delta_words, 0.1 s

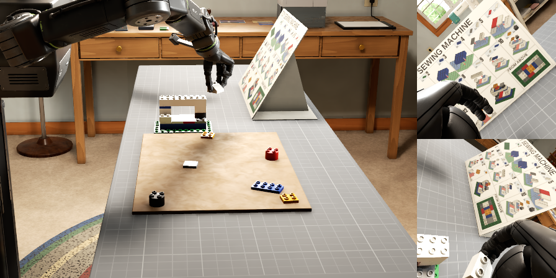R 20 432 1698, 0 100 -1, 61 0 79, 26, tips 12 17 105, 19 56 105, 6 56 105, -8 35 47, -18 35 43. L -33 363 2010, 0 100 -1, -100 0 -6, 44, tips 13 -11 104, 20 -67 105, 5 -67 105, -9 -34 55, -18 -32 50. Base. Camera 565, 0 32 95, 100 0 0

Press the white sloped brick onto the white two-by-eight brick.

R left 25 down 2 away 27 tipaway 1 ccw 22 close 15t503528491i498485495m499488495r500500500l500500500 L right 0 open 1t500500500i500500500m500500500r500500500l500500499
